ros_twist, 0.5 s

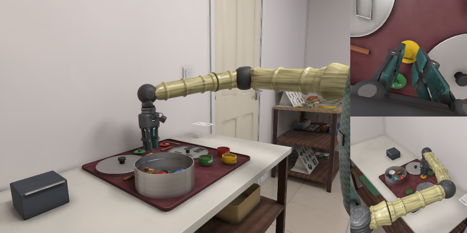R 863 -171 61, 0 0 -100, 29 96 0, 24. Base. Camera 325 672 361, 43 -89 -17, -90 -43 -4

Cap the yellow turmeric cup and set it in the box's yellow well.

twist: {linear: {x: 0.001, y: 0.000, z: -0.056}, angular: {x: 0.00, y: 0.00, z: 0.00}}
gripper: {position: 0.024}
cmd_vel: {linear: {x: 0.000, y: 0.000}, angular: {z: 0.000}}
